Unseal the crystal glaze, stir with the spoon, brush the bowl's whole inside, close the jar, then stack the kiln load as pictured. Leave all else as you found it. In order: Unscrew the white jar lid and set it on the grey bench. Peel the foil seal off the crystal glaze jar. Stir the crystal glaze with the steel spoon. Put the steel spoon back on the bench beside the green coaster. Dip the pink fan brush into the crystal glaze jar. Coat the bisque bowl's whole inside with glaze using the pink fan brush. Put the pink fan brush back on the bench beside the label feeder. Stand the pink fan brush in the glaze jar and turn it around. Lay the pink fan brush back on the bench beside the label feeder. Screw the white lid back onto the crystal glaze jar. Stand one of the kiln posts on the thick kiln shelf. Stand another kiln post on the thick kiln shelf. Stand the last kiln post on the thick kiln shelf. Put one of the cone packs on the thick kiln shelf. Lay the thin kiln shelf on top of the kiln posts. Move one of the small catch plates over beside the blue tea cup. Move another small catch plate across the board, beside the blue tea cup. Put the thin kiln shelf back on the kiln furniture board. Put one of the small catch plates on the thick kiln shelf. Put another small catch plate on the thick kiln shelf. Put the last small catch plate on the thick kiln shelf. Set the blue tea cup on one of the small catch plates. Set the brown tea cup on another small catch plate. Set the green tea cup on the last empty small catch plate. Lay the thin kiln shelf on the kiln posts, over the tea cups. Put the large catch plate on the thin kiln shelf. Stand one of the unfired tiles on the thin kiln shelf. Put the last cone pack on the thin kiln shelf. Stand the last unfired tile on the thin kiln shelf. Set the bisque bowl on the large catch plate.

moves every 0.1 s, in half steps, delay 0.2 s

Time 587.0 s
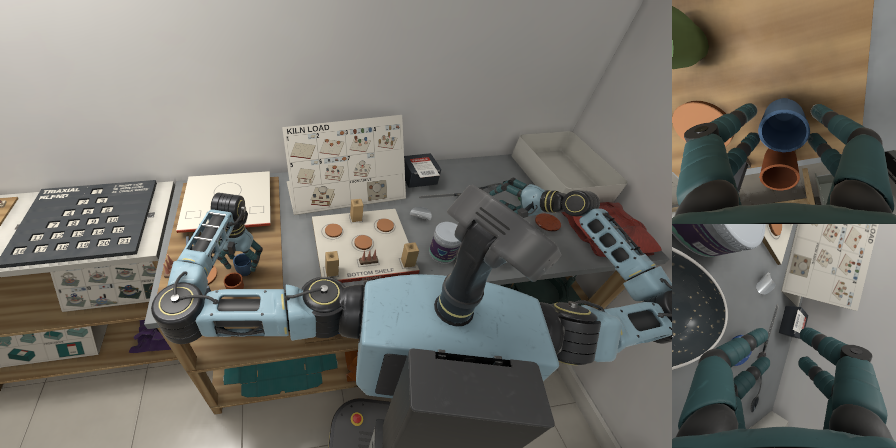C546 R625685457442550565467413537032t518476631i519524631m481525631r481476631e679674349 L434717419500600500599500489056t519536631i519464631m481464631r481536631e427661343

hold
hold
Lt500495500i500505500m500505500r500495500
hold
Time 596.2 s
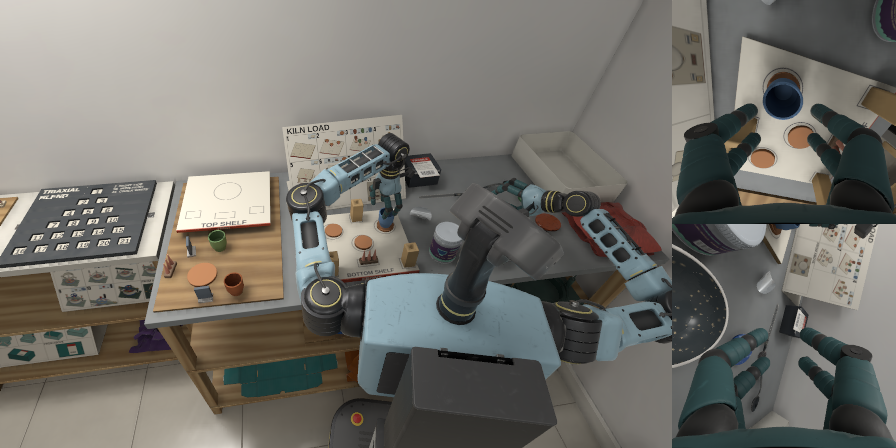C546 R626685457442550565467413537032t518476631i519524631m481525631r481476631e679674349 L536701462500600501543501410055t519535631i519465631m481465631r481536631e473658412

L370492426497482500500
L373494426496482502500e389502417
L371496425496482502500e399498406
L371496425496482502500
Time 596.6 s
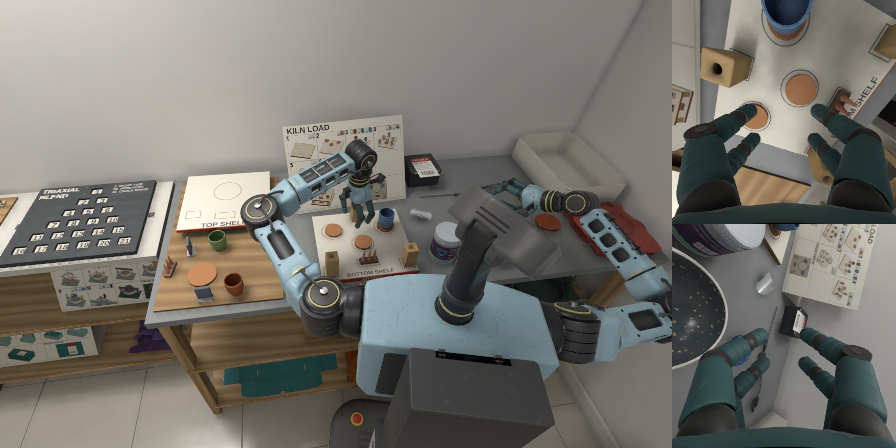C546 R626685457442550565467413537032t518476631i519524631m481525631r481476631e679674349 L513699449501600502552501415055t519535631i519464631m481465631r481536631e450659399

L371498425497482500500
L371498425497482500500
L371500425496480502500
L371500425496480502500
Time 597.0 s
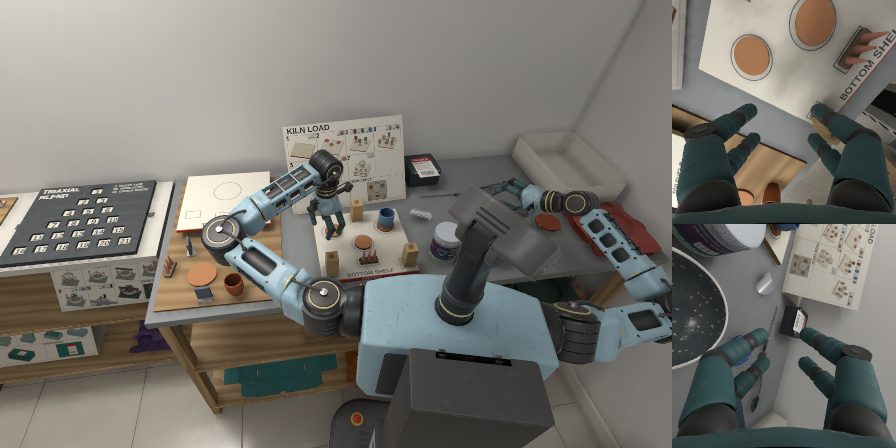C546 R626685457442550565467413537032t518476631i519524631m481525631r481476631e679674349 L487699434501600501563501422055t519535631i519464631m481465631r481536631e434660379

L371500425497482503500
L371502425499482501500
L371502425499482501500
L371504425499482501500
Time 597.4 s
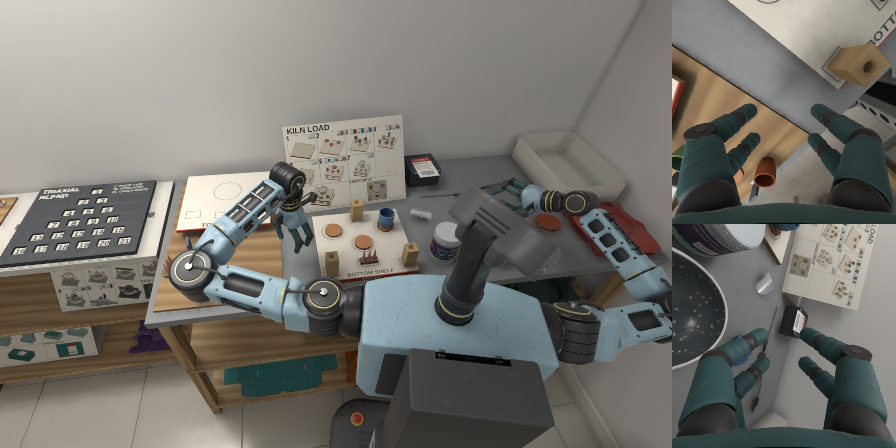C546 R625685457442550565467413537032t518476631i519524631m481525631r481476631e679674349 L466699423500600501570500429055t519535631i519464631m481465631r481536631e427661355

L371506425499482501500
L374510425499484501500e513508402
L381512429497486500500e519498415
L418510451e514492445
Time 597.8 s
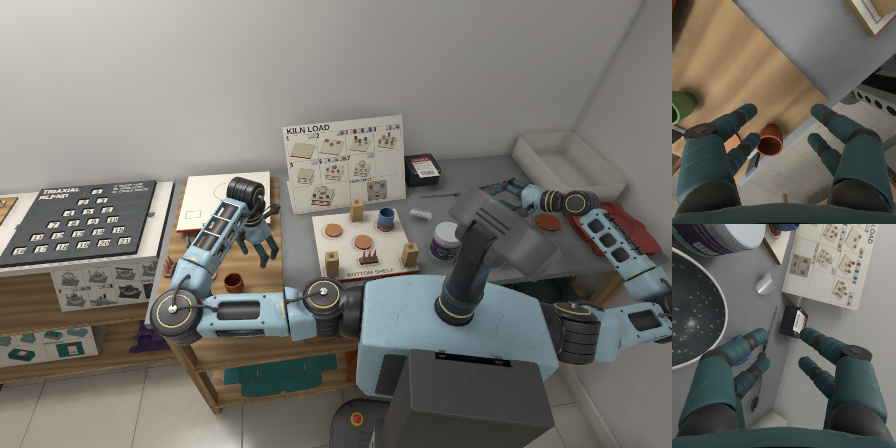C546 R625685457442550565467413537032t518476631i519524631m481525631r481476631e679674349 L441700408501600501578500438055t519535631i519464631m481465631r481536631e428662334

L459504474497496503500
hold
L497500497
hold
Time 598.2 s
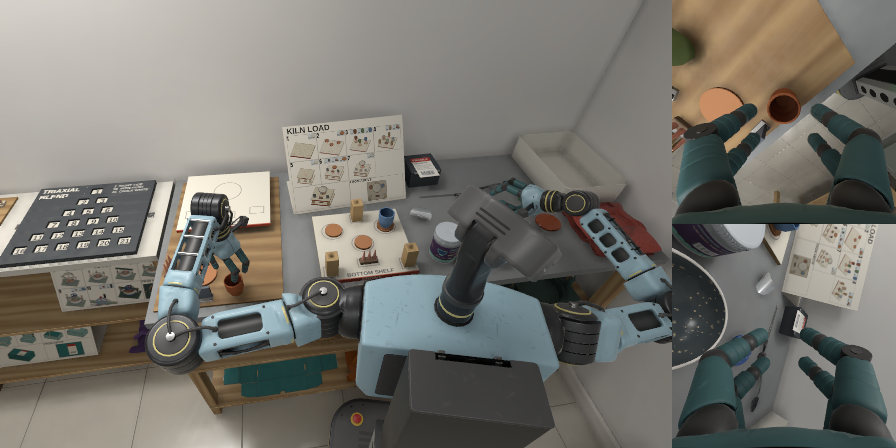C546 R625685457442550565467413537032t518476631i519524631m481525631r481476631e679674350 L430701402501600500581500441055t519535631i519464631m481465631r481536631e430661327

hold
hold
hold
hold
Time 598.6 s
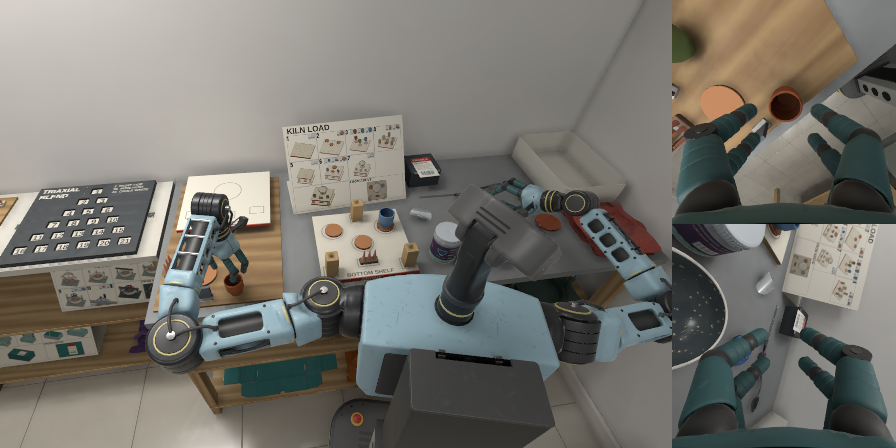C546 R625685457442550565467413537032t518476631i519524631m481525631r481476631e679674349 L430702402500600500581500441055t519535631i519464631m481465631r481536631e430661327

hold
hold
hold
L503522497
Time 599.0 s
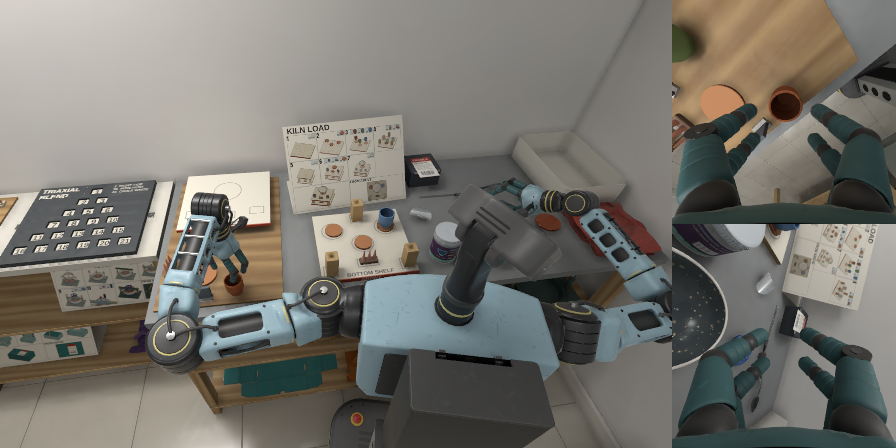C546 R625685457442550565467413537032t518476631i519524631m481525631r481476631e679674349 L430702402500600500581500441055t519535631i519464631m481465631r481536631e430661327

L504546496
L504562496
L501564496
L500554497
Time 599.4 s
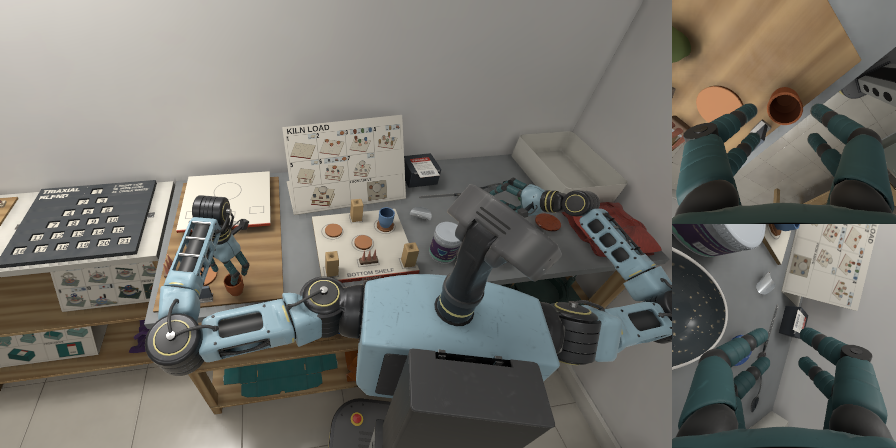C546 R625685457442550565467413537032t518476631i519524631m481525631r481476631e679674349 L430707402500600499581500441055t519535631i519464631m481465631r481536631e430661326

L500542497
L501524499
hold
hold
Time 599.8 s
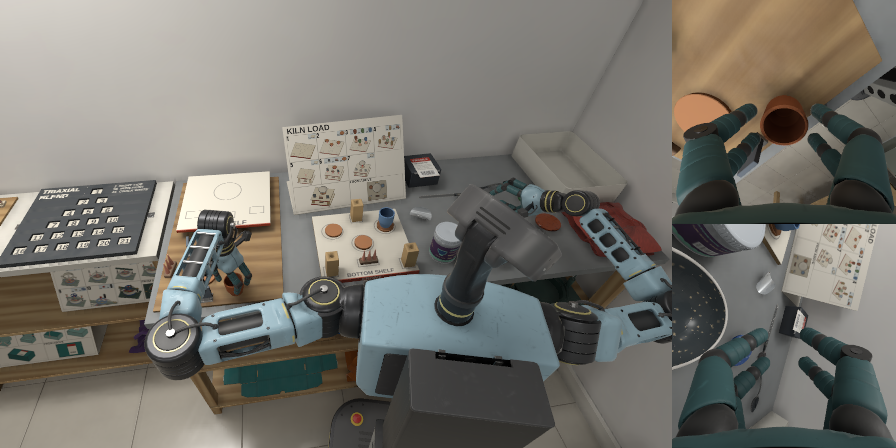C546 R625685457442550565467413537032t518476631i519524631m481525631r481476631e679674349 L430716402500600499581500441055t519535631i519464631m481465631r481536631e430660325

hold
hold
hold
L501498499
